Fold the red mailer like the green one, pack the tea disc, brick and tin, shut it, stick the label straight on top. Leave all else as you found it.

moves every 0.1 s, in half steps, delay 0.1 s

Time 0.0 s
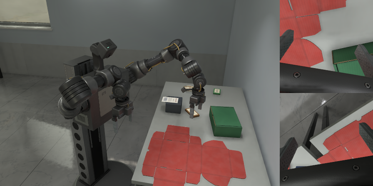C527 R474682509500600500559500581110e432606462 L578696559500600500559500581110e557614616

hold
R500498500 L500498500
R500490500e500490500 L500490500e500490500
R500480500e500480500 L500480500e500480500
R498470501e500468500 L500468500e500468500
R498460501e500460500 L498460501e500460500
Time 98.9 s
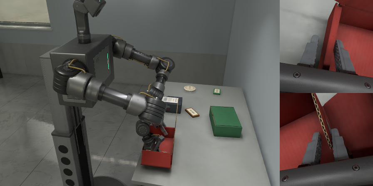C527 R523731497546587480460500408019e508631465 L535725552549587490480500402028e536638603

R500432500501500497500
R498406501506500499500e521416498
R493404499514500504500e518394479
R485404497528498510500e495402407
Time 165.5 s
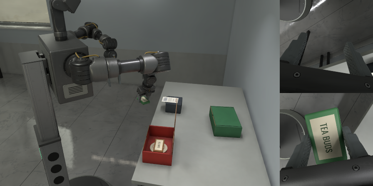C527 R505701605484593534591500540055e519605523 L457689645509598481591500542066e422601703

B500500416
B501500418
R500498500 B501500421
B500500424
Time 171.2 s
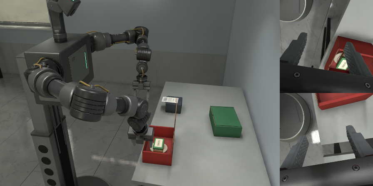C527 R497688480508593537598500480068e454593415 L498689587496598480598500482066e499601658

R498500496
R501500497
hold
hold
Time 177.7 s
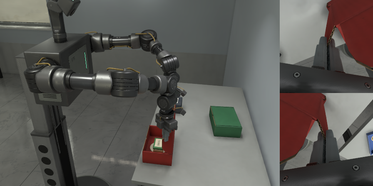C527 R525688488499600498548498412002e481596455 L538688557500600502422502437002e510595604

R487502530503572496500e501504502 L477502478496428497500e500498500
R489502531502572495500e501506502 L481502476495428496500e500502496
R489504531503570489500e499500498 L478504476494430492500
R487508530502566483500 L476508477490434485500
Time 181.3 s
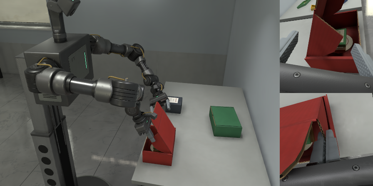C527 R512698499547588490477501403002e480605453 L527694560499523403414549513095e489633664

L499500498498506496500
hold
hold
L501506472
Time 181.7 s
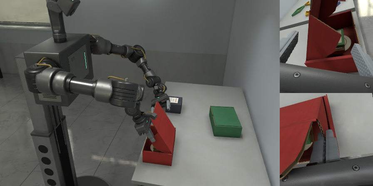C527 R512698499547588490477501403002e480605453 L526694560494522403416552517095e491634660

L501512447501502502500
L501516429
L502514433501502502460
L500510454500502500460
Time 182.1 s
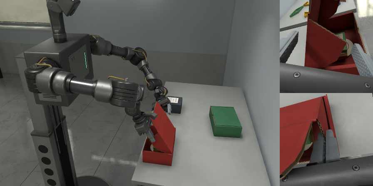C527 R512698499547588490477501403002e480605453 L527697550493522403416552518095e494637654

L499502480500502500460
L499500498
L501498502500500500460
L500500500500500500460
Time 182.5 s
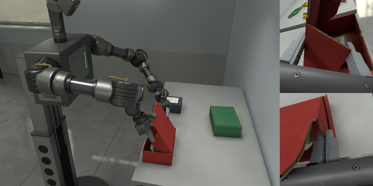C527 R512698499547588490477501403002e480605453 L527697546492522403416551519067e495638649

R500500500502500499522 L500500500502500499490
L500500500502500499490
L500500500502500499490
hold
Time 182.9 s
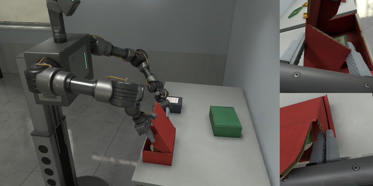C527 R512698499547588490477501403010e480605453 L527697546492522403416551518066e495638649

R500500500 L500500500
hold
R496492500
R474454503505504502500e502454499
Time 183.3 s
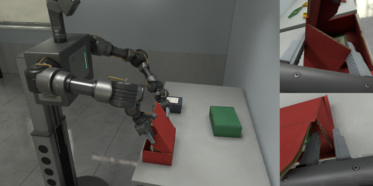C527 R512698499547588491477502403024e480605453 L527697546492522403416551518066e495638650

R449410507510508501500e499398507
R434384508513510502500e493362513
R431378510515514503500e482354509
R449388511523520506500e469378485
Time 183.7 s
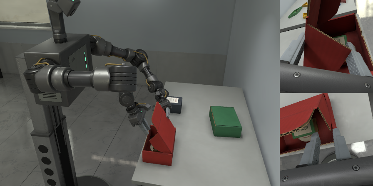C527 R503681500546589494472509404024e480590454 L527697546492522403416551518066e495639650

R475404518534528509500e459416454
R514422526551540511500e455468420
R546436534564550513500e458512405
R564448538569554515500
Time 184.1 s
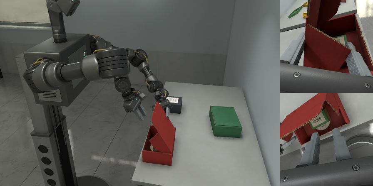C527 R500663505542590509452530418024e473573447 L527697546492522403416551518066e495638650

R566456539569554515500
R567470544571554514500
R568482545572554511520
R569498547572556511500
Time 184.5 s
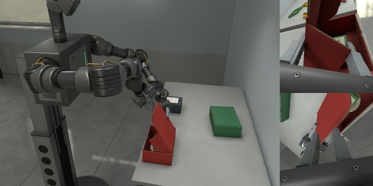C527 R515655514542582538423555467024e467585430 L527697546492522403416551518066e495638650

R570516546567554511500e499592482
R566550546556544511500
R553576544542534507500
R512574535524518503500
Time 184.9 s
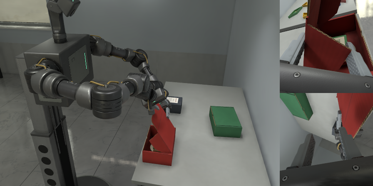C527 R526661521550569552416553510044e467598428 L527697546492522403416551518066e495639650

R469554523512508501500
R450538513
R453536509
R464542508
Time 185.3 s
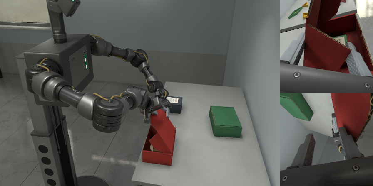C527 R522671525553565554417552519043e467612429 L526697546492522403417552519066e495639650

R472552506
R486558503e495534503
R496560500498498501497
R505560497
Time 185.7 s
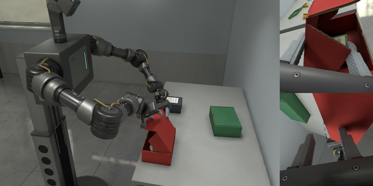C527 R519680526554565554417552520043e465620429 L526698546492522403417553519066e495639649

R513560495498498501477
R526554493
R534548491 L500498500501498502522
R523538492
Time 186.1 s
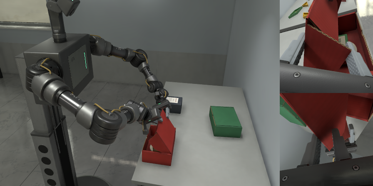C527 R522687526554564555417553520021e464625429 L527698546492522403417553518066e495639649

R513526495
hold
L501500506
L506492540
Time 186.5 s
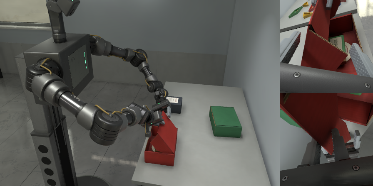C527 R524690525553565555417552519021e464627430 L526697546492522403416552518088e495638650

L509482575505498504500
L511468585521490514500
R500510500497500499500 L508460566541482526460
R488522504495500482500 L503462530558474537460e515380533
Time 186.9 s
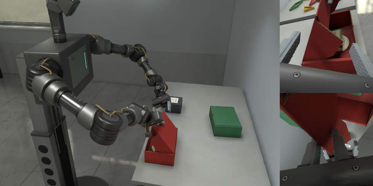C527 R524690525553565555417552519021e464627430 L528693559495530405413546519088e493632658

R473534508492500464500 L495476498568468543460e532382492
R464546508488500452500 L485498460574466544460
R464548506488500448500 L480518433573468543460
R469550505488500448500e441614521 L476528418566470537460
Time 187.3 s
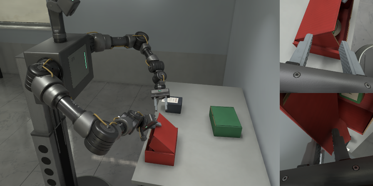C527 R519695527567553551432571515021e459637429 L526690557499568426401512512041e498611658

R472554504488500448500e441612534 L476532413553474531466
R476556502487502446500e445606545 L474534410533484519500
R480554501488502448500 L478536412516494509500
R487536500490502465500 L484526441
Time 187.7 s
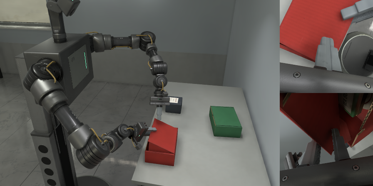C527 R514706528583528548464593508021e446662437 L521697538494587450400492498000e510606625

L495510473500500500500
hold
hold
hold
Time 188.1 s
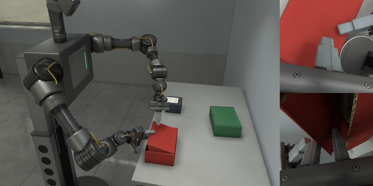C527 R513708527585523547470595506021e444665439 L520698535494587450400492498000e510607622

R498502501
L500508500
L498520501
L496532502
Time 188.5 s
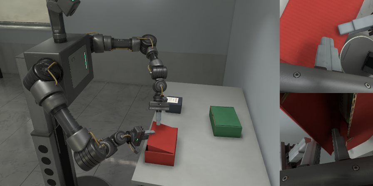C527 R513708527585523547470595506021e444665439 L520699535494587450400492498000e510607622

L495536503
R500498500500500500515 L496528502
R500494500 L498516501
R502490499
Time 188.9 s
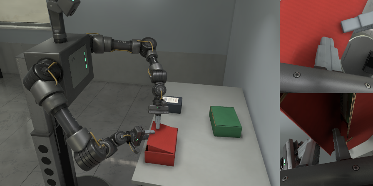C527 R513708528585524547470595506037e444665439 L520705535494587450400492498000e510612621

hold
R490488503
R462480509
R435474514
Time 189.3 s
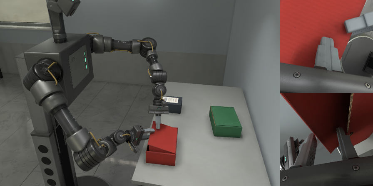C527 R512707528585524547470595506036e444665439 L520705535494586450400492498000e510612621

R423474517e469524501
R435468497e472510486 L495506503
R462460459e477482453 L488516504
R484452424e478454425 L484528504
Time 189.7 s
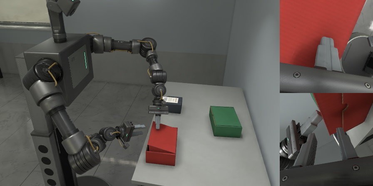C527 R499701529585524547470595506036e438668437 L519706535494586450400492498000e510612621

R495448410e479438414 L486532503
R494458426e481446431 L486532503
R497478461 L488530502
L488526502
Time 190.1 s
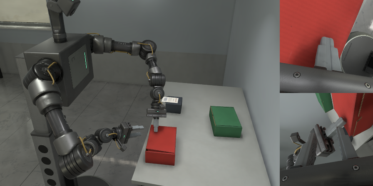C527 R497692513585524547470595506036e434659423 L517711536494587450400492498000e509616622

R501498502
L499488507
L502452512
L506420515
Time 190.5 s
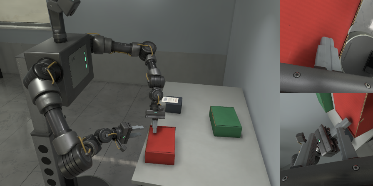C527 R497692513585524547470595506036e434657422 L516712537494587450400492498000e509618622

L505406518500502500500e503428530
L504426516e503440519
L502460508
hold
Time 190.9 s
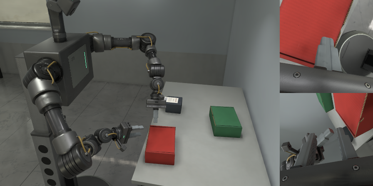C527 R497692513585523547470595506036e434657422 L516697540494587450400492499000e510606627

hold
hold
hold
hold
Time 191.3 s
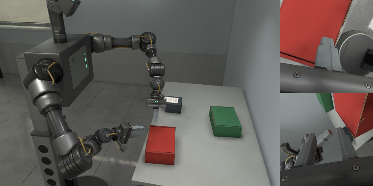C527 R497692513585523547470595506036e434658421 L517697540494587450400492499000e510605627

R498500501
R499500503
hold
hold
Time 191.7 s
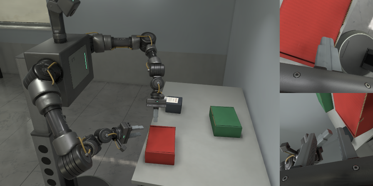C527 R497692514585523547470595506036e434658422 L517697540494587450400492499000e510605627

hold
B501500501
B506500510
L500500500 B515500526
L504502503 B525501544
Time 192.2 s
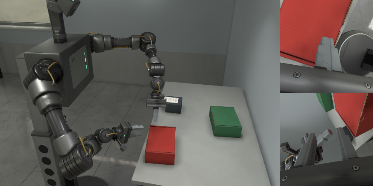C527 R497692514585523547470595506036e436658422 L517696541494587450400492498000e510605628

R509504504 L507504505 B532502557
B537502564
L503502505 B536502562
R496498502 B532502556
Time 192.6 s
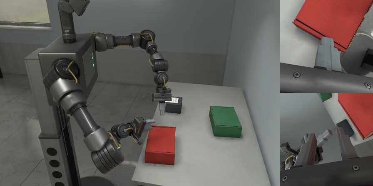C527 R518692534575524562470595501036e477658433 L532697563503587450402492480000e508605650

L495498498500498500500 B525501544
L494496497 B516501526
R495498496 L495496496500500500500
R496498493 L497498495
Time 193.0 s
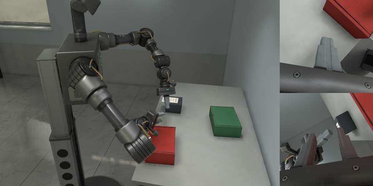C527 R528692548567524570470595497036e495658441 L539697578508586451405491469000e506605660

hold
hold
hold
hold
